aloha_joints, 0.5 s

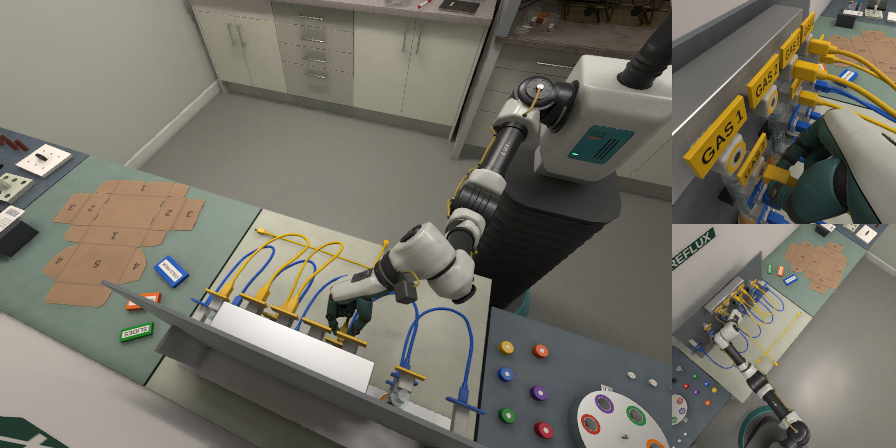R joints 69 12 55 -24 -81 83, 714 -438 1094, 56 6 -82, 8 -100 -1, 2, tips 16 36 123, 15 61 125, 7 45 62, -10 43 55, -22 42 51. Torso joints 313. Base. Camera 860 -373 1679, -52 -24 -82, -37 93 -4
[1.200, 0.206, 0.959, -0.411, -1.417, 1.457, 0.02, 0.016, 0.036, 0.123, 0.015, 0.061, 0.125, 0.007, 0.045, 0.062, -0.010, 0.043, 0.055, -0.022, 0.042, 0.051, 0.313, 0.000, 0.000, 0.000]

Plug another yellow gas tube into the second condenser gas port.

[1.060, 0.263, 1.208, -0.276, -1.421, 1.406, 0.10, 0.015, 0.032, 0.124, 0.015, 0.067, 0.126, 0.007, 0.045, 0.063, -0.010, 0.043, 0.055, -0.021, 0.041, 0.051, 0.313, 0.000, 0.000, 0.001]
